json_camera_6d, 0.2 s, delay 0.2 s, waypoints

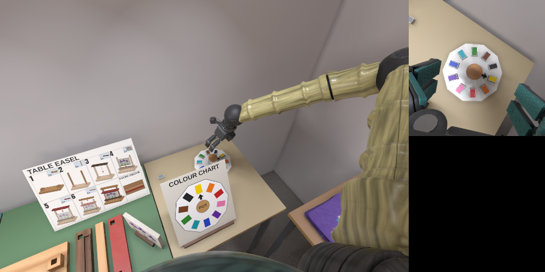R 66 30 967, -24 49 84, 73 -47 49, 112. Base. Camera 890, 0 -72 -69
{"arm": {"position": [0.066, 0.030, 0.967], "rotation": [-0.634, -0.733, 0.246, 0.735, -0.472, 0.487], "gripper": 0.112}, "base": [0.000, 0.000, 0.000]}

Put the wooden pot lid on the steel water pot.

{"arm": {"position": [0.068, 0.030, 0.964], "rotation": [-0.643, -0.723, 0.252, 0.728, -0.476, 0.494], "gripper": 0.112}, "base": [0.000, 0.000, 0.000]}
